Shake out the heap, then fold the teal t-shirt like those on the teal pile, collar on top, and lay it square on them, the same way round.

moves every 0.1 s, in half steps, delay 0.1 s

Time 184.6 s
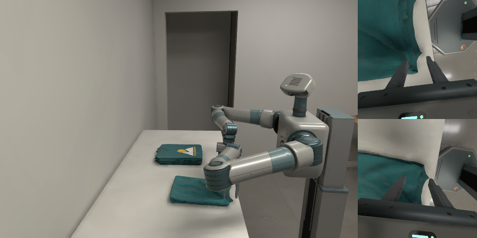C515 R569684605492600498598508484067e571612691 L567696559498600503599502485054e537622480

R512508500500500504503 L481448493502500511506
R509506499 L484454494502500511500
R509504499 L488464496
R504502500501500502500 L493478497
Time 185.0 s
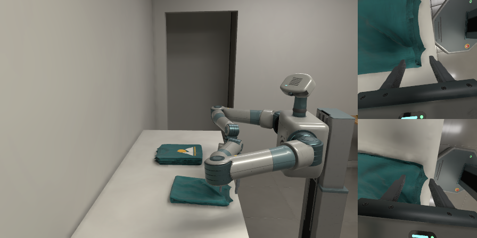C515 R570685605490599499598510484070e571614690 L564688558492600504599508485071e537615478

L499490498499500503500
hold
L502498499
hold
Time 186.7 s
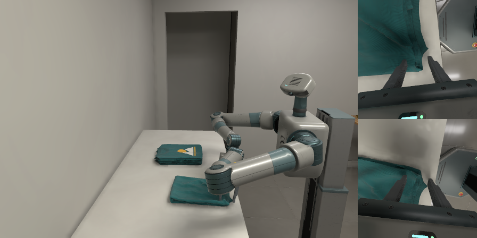C515 R571702606487599500598513485061e572626690 L563702557488599503598512485062e538626477

R502518499 L503518501
hold
R502502499
hold
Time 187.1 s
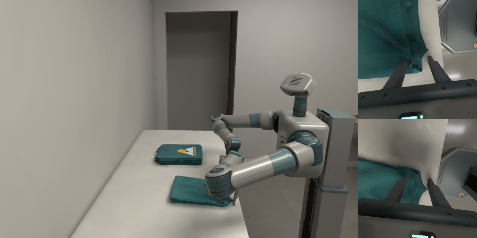C515 R571705607487599500598513485059e572629690 L563705556488599503598513485061e539628477

hold
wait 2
R499502498499500503495 L498502501501500502493
R496502500499500503488 L496502500501500502486
R494502502500500504500 L492502503500500504500
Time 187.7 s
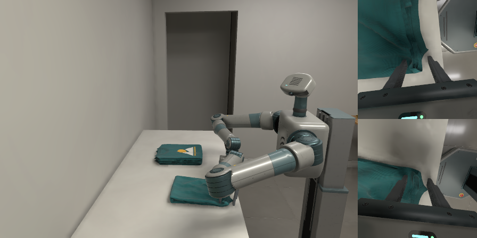C515 R571705607487599500598513485055e572629690 L563705557488599503598513485060e539628477

R494502502500500504490 L491502501500500504490
R491502501502500506490 L491502501502500506490
R491502501502500506494 L491502501502500506494
R489502502500500507500 L491502501503500508500
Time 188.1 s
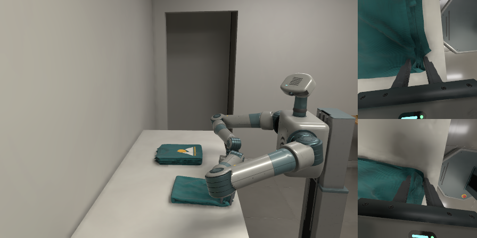C515 R570705607484599501598516485037e572629690 L561705557485599504598516485037e539628477

R491502501501500509492 L491502501501500509491
R489502502502500511500 L491502501502500511500
R491502501502500511492 L491502501502500511493
R489502502502500511500 L489502502502500511500
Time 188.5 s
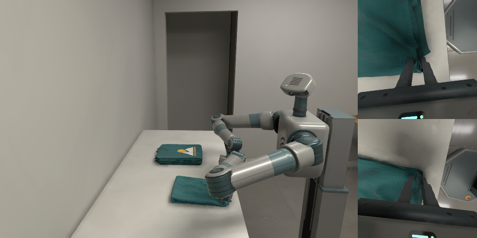C515 R568705607479598501597521485025e572630689 L560705557480598505597521485024e539629477

R491502501501500509492 L489502502501500509490e498500504
R489500502 L489500502500500504491e499494506
R492502503501500502494 L491502501499500503494
R492500503500502500494 L491502501500498500494
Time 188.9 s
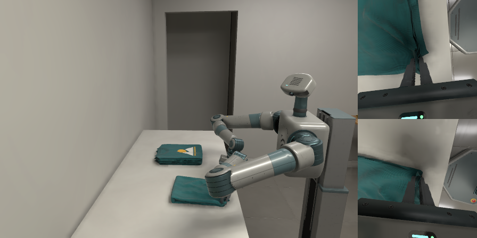C515 R567705607474597502595526485012e572630689 L558705557475597506595526485012e539629478

R494502502 L494502499500498500495
hold
hold
hold
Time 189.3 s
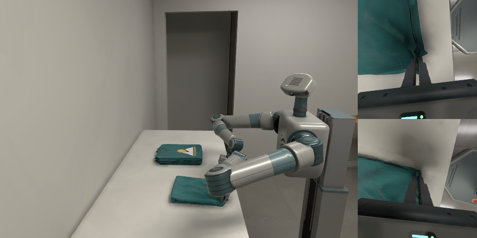C515 R565705607474596502595526485008e572630689 L557704558474596506595526485008e538628478

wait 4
R497496502 L496498500500500500500
R492488503501500502500 L491490501501500502500
R486478504500500504500 L484480501500500504500
R483468504502500506500e495468503 L482470502502500506500
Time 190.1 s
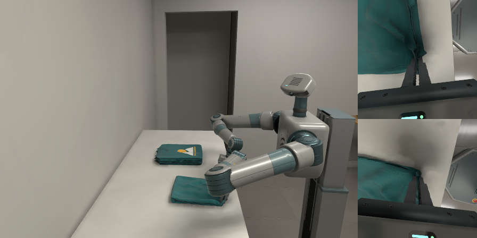C515 R565704608473596503595527485007e572629689 L556704558474596506595527485007e538627478

R481462503501500509500 L481462503500500507500
R482458502501500509500 L481458503501500509500
R482458502501500509500 L481458503501500509500
R481460503502500506500 L482460502501500509500
